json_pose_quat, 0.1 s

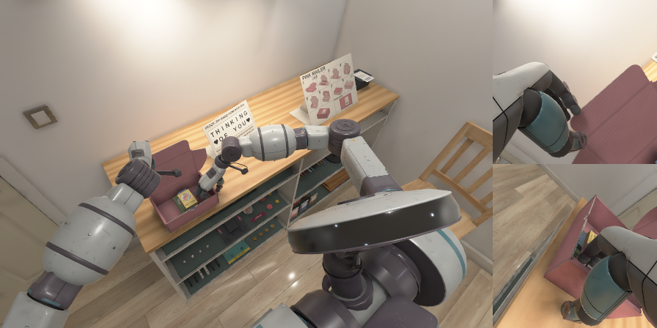R 736 -2 875, 16 0 -99, 0 100 0, 48, tips 22 24 153, 30 92 154, 6 92 155. L 780 194 1165, 42 -2 -91, -88 24 -41, 30, tips 22 -33 153, 30 -83 155, 5 -83 154. Base. Camera 97 266 1839, 53 -39 -75, -60 -80 -1
{"right": {"position": [0.736, -0.002, 0.875], "rotation": [0.081, 0.000, 0.997, -0.002], "gripper": 0.048, "thumb": [0.022, 0.024, 0.153], "index": [0.030, 0.092, 0.154], "middle": [0.006, 0.092, 0.155]}, "left": {"position": [0.780, 0.194, 1.165], "rotation": [0.162, -0.601, 0.770, -0.140], "gripper": 0.030, "thumb": [0.022, -0.033, 0.153], "index": [0.030, -0.083, 0.155], "middle": [0.005, -0.083, 0.154]}, "base": [0.000, 0.000, 0.000]}

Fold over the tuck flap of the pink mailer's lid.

{"right": {"position": [0.735, -0.002, 0.862], "rotation": [0.082, -0.001, 0.997, -0.002], "thumb": [0.021, 0.024, 0.153], "index": [0.030, 0.092, 0.155], "middle": [0.005, 0.092, 0.155]}, "left": {"position": [0.816, 0.155, 1.165], "rotation": [0.160, -0.670, 0.708, -0.155], "index": [0.030, -0.082, 0.154]}}
